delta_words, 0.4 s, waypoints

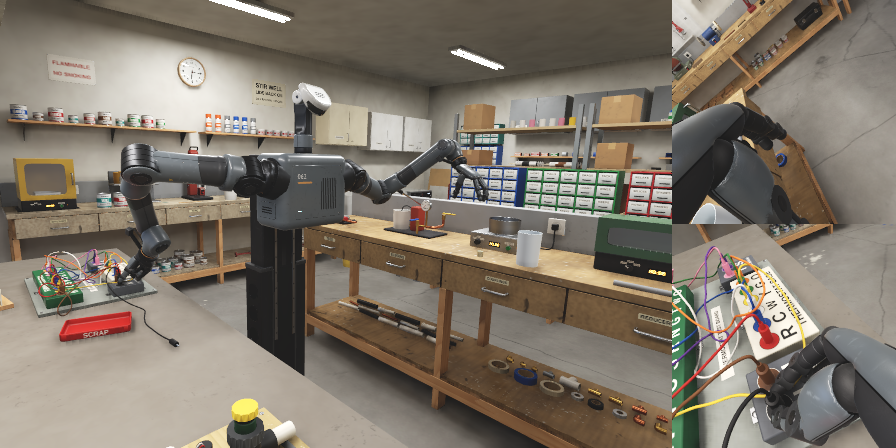R -745 435 1308, -67 69 -28, -10 29 95, 0, tips 14 36 123, 25 59 126, 6 45 63, -14 43 57. L 543 145 1571, 0 100 0, -69 0 73, 96, tips 17 13 122, 29 -106 123, 6 -107 125, -18 -107 121. Base. Camera 503, 0 17 99, 100 -2 0

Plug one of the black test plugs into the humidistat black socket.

R left 1 down 4 near 1 tipaway 0 open 1t500499500i500501500m500500500r500500500 L right 0 B500500500
